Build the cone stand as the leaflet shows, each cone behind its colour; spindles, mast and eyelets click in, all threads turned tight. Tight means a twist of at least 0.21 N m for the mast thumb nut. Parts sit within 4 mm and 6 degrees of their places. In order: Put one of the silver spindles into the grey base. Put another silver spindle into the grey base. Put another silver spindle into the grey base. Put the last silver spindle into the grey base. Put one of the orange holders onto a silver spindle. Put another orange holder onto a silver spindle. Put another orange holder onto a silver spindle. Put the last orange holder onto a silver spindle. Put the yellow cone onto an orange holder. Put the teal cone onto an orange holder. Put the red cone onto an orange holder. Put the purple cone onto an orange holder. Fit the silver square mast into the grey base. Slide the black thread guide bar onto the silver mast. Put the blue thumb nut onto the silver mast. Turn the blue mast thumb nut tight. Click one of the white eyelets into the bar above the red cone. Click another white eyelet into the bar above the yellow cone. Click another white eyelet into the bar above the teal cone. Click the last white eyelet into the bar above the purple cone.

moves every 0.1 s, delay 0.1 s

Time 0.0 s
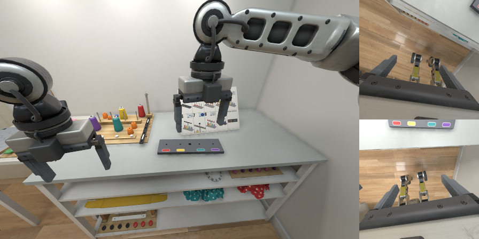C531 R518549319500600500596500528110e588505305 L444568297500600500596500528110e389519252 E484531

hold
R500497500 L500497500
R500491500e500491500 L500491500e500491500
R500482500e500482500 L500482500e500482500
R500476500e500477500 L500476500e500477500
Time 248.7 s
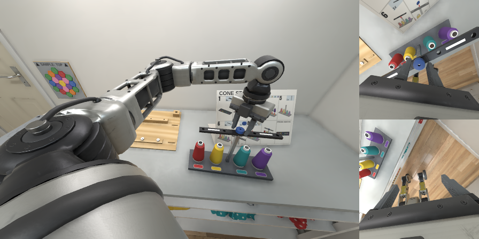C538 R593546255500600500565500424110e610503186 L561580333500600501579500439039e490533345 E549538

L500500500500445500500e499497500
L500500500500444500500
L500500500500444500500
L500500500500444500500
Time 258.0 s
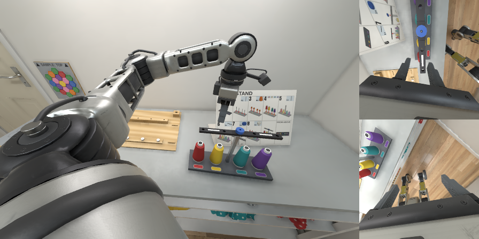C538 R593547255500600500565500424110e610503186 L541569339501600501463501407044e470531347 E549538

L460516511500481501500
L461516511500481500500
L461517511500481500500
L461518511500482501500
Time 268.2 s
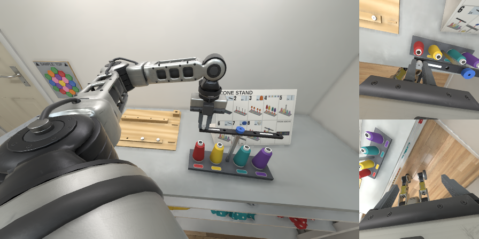C538 R593546255500600500565500424110e610502186 L527580337500600500599500486016e456535346 E549538

hold
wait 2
L500499500
L500495500
L500491500
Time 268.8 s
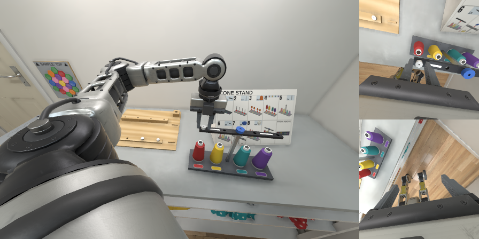C538 R593546255500600500565500424110e610503186 L527580337500600500599500486029e457535346 E549538

hold
L500498499
hold
hold
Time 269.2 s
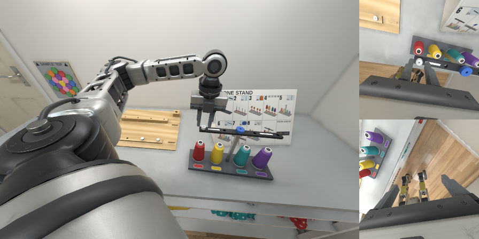C538 R593546255500600500565500424110e610503186 L527578337500600500599500486029e457535346 E549538

L500500500500500500471
hold
hold
hold
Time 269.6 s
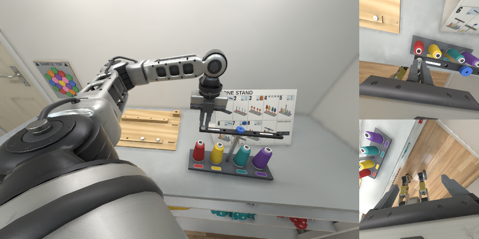C538 R593546255500600500565500424110e610503186 L527578337500600500599500486000e457535346 E549538

hold
L501504501
L501508501
L500511500
L499512499
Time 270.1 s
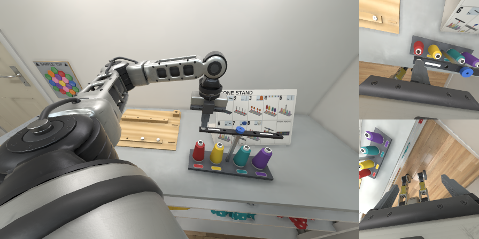C538 R593546255500600500565500424110e610503186 L527579337500600500599500486000e457535346 E549538

L499516500
L499519500
L500519500
L500518500
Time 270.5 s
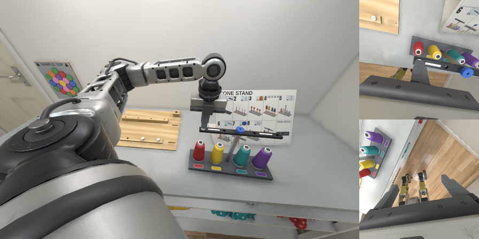C538 R593546255500600500565500424110e610503187 L528580338501600501599499486000e457536347 E549538

L500512500
L500505500
L500500500
L500495500
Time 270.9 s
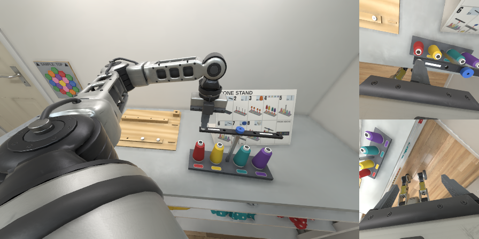C538 R593546255500600500565500424110e610503186 L527579338500600500599500486000e457535346 E549538

L500494500
L500496499
hold
L500500500
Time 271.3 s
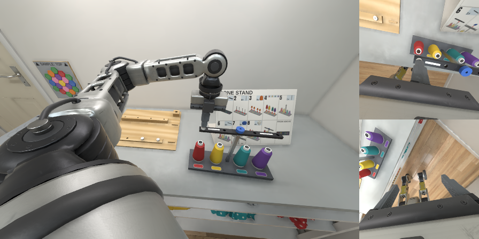C538 R593546255500600500565500424110e610502186 L527578337500600500599500486000e457535346 E549538

L500500500500500500529
hold
hold
hold
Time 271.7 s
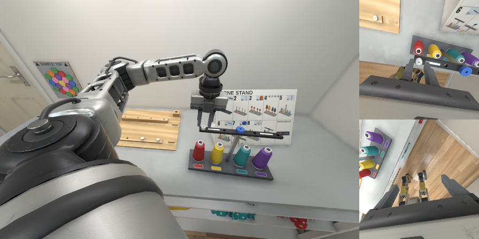C538 R593546255500600500565500424110e610502186 L527578337500600500599500486029e457535346 E549538

L500501500
L500506501e499499500
L500510501e497499499
L500507501
hold
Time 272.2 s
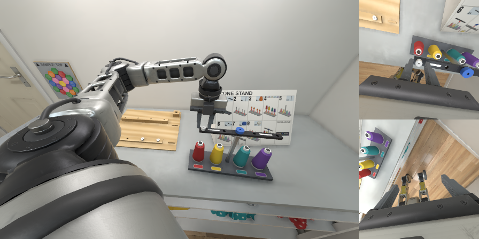C538 R593546255500600500565500424110e610503186 L527581337500600500599500486029e456535346 E549538

L500500500
hold
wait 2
L500500500500500500471
hold
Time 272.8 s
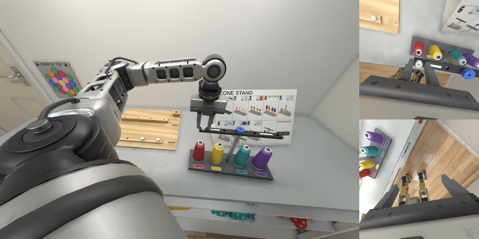C538 R593546255500600500565500424110e610503186 L527581338500600500599500486029e456535346 E549538

hold
hold
hold
L500499500
L500498500
hold
hold
L500500500
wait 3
L500500500500500500519
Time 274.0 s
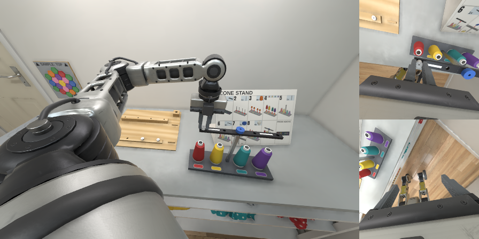C538 R593546255500600500565500424110e610503186 L527581338500600500599500486016e456535346 E549538

hold
hold
hold
L500496500
L499487500
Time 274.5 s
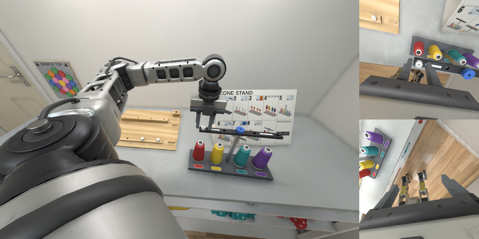C538 R593546255500600500565500424110e610503186 L527581338500600500599500486035e456535346 E549538

L496480501
L489480503
L479485506
L468492510
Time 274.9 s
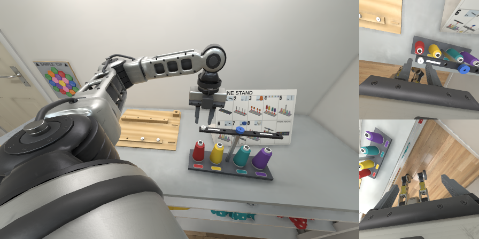C538 R593546255500600500565500424110e610503186 L525574338500600500599500486035e455533346 E549538

L458501512
L453510513500499500500
L452515513
L452518513
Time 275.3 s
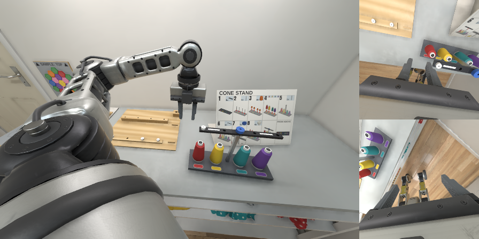C538 R593546255500600500565500424110e610503186 L509574343500600500599500486035e438534340 E549538

L452519514
L452520514
L452520513500499501500
L452521514e470501468
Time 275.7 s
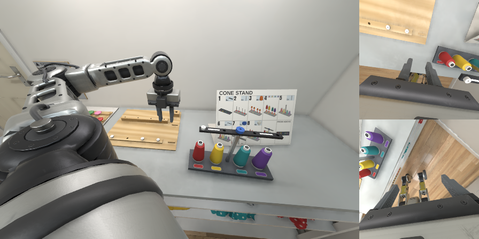C538 R593546255500600500565500424110e610503186 L488582349500600500599500487035e419535327 E549538

L452521514e474501469
L452520514e478499470
L453520513e481499472
L453521513
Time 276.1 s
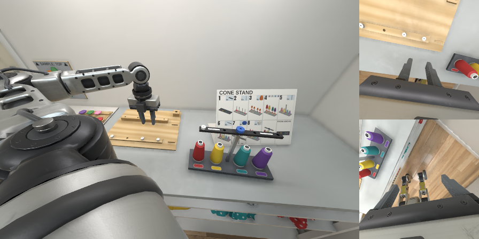C538 R593546255500600500566500424110e610502186 L464592355500600500599500488035e406535310 E549538

L453521514500499500500
L452521514
L452520513
L452520513e495502489
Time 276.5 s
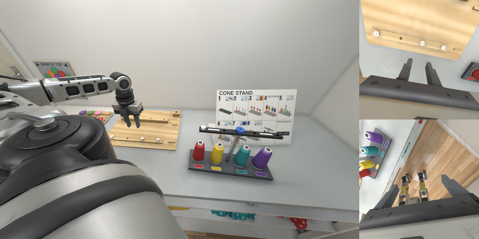C538 R593546255500600500565500424110e610503186 L444601361500600500599500489035e402534302 E549538

L453520514e497505494
L453520514
L453520513
L454520513
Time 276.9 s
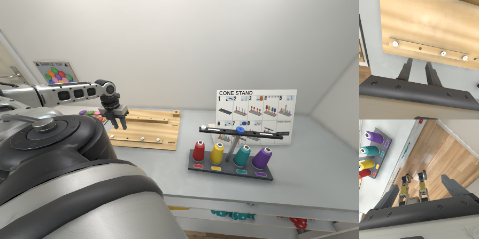C538 R593546255500600500565500424110e610503186 L423610366500600500599500489035e401535301 E549538

L460517512501499500500
L471513509
L482508505
L492503503500500501500
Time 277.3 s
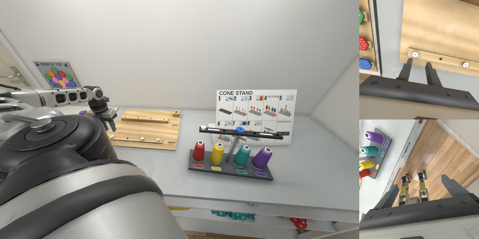C538 R593546255500600500565500424110e610503186 L409616370500600500599500490035e402537303 E549538

hold
hold
L500500499
hold
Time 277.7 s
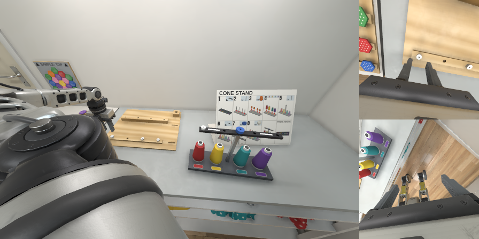C538 R593546255500600500565500424110e610503186 L407617371500600500599500490035e402537303 E549538

hold
hold
L500507500
L500514500
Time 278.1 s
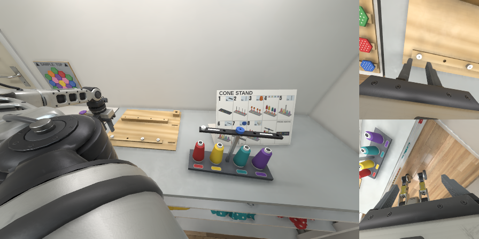C538 R593546255500600500565500424110e610503186 L407617371499600500599501490035e402537303 E549538

L500521500
L500524500500500499500e503510505
L500521500e503509505
L500514500
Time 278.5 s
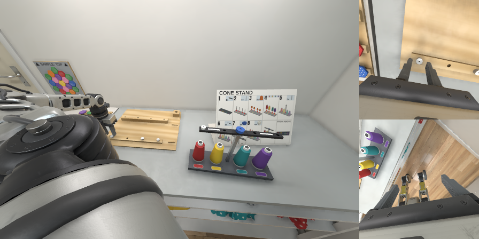C538 R593546255500600500565500424110e610502186 L407627371500600500599500490035e404540306 E549538

L500507500
hold
hold
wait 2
L500500500500500500465
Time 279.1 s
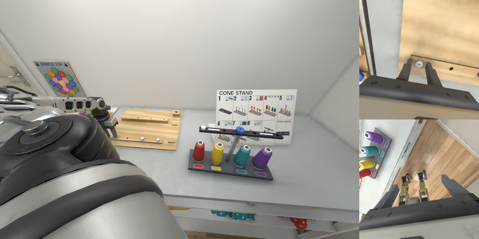C538 R593546255500600500565500424110e610503186 L407629371500600500599500490035e404540307 E549538

hold
hold
hold
L500495500
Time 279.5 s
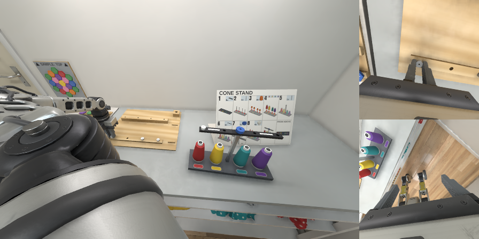C538 R593546255500600500565500424110e610503186 L407629371500600500599500490016e404540307 E549538

L500487499
L507480497
L519476495
L531474492
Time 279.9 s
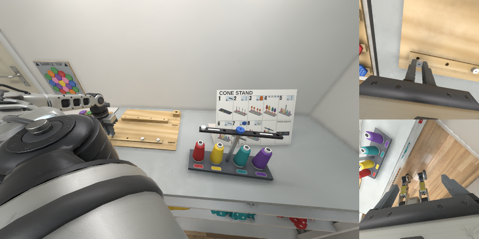C538 R593546255500600500565500424110e610503186 L411621370500600500599500490016e403538304 E549538

L540474489
L545475488e498495495
L547477488e500498498
L548478488e501498502
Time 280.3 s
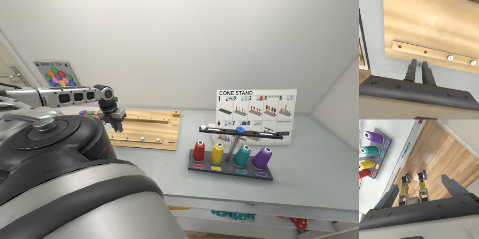C538 R593546255500600500565500424110e610503186 L429610365500600501599500490016e401535301 E549538

L548478487499501500500e504498508
L548478487e505499511
L548479487e507501514
L549479487
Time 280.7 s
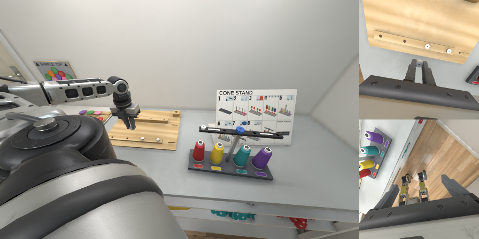C538 R593546255500600500565500424110e610503186 L450601360500600500599500489016e403535306 E549538

L549480487
L548479487
L548479488
L548479488500501500500
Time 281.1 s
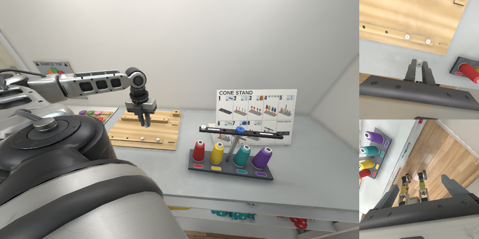C538 R593546255500600500565500424110e610502186 L470591354500600500599500489016e410535316 E549538

L548479487
L548479487
L548479487
L549479488
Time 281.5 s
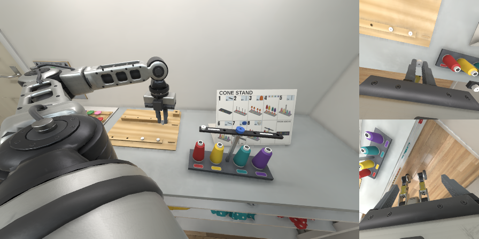C538 R593546255500600500565500424110e610502186 L491582349499600500599501488016e422535330 E549538

L549479488
L548479488e545494525
L548479487500501499500e547491522
L548479487e549489518
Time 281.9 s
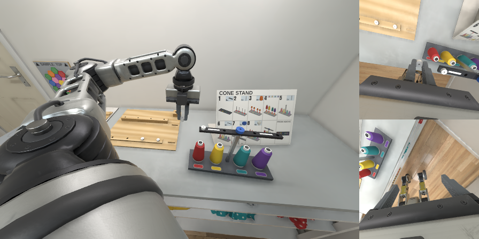C538 R593546255500600500565500424110e610503186 L510575344499600500599501488016e437535339 E549538

L548481487
L548484488
L546490488
L540497489
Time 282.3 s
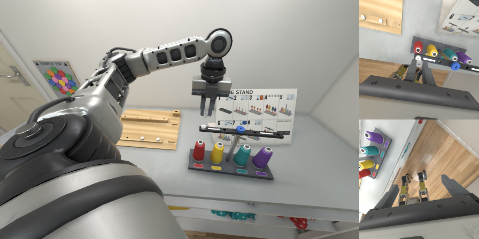C538 R593545255500600500565500424110e609502186 L533566338500600500599500487016e463529347 E549538

L534504491
L527512493
L521519494
L514523496500501500500
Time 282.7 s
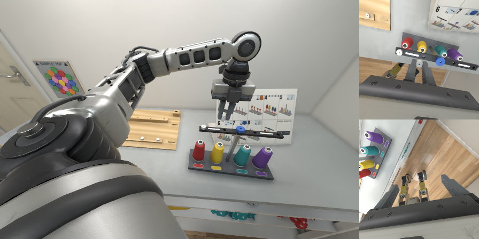C538 R593545255500600500565500424110e609502186 L545570335500600500599500487016e475530347 E549538

L507522498
L502517500
hold
hold
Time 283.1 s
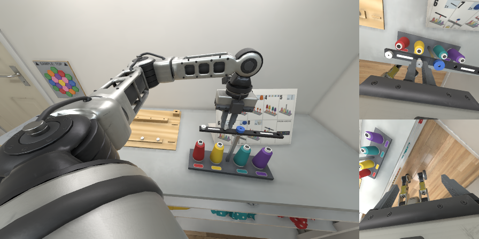C538 R593545255500600500565500424110e610502186 L547577334500600500599500486016e477532347 E549538

hold
L500500500
L500500500
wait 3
L500502501
L500503501
L500505500
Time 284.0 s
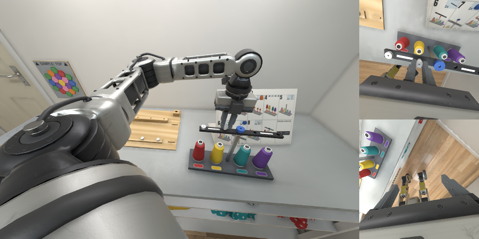C538 R593545255500600500565500424110e610502186 L547578335500600500599500486016e477533347 E549538

L500506500
L500506500
L500504500
L500502500
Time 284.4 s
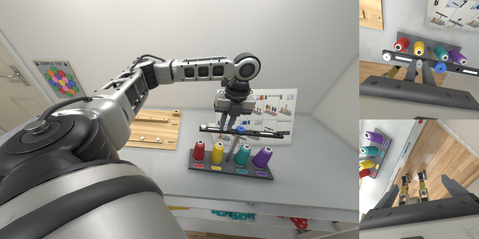C538 R593545255500600500565500424110e610502186 L547580335500600500599500486016e477534347 E549538

hold
hold
L500501500500500500513
hold
hold
